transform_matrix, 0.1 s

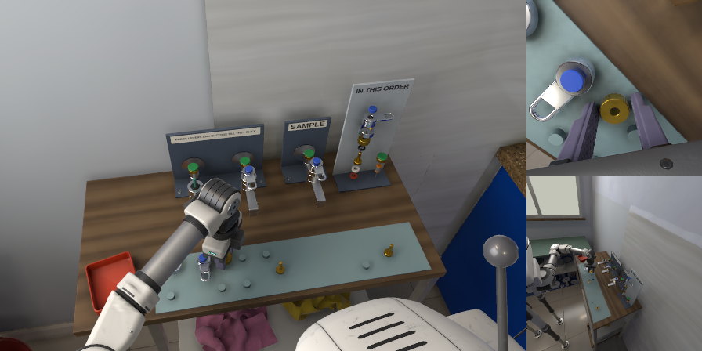R 622 48 19, 0 -1 -100, 77 -64 1, 36. Base. Camera 116 164 924, 60 -24 -76, -34 -94 3
matrix: 0.636 0.772 0.004 0.622 0.772 -0.636 -0.007 0.048 -0.003 0.008 -1.000 0.019; gripper: 0.036
base: 0.000 0.000 0.000

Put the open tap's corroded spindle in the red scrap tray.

matrix: 0.662 0.749 0.004 0.624 0.749 -0.662 -0.007 0.049 -0.003 0.008 -1.000 0.040
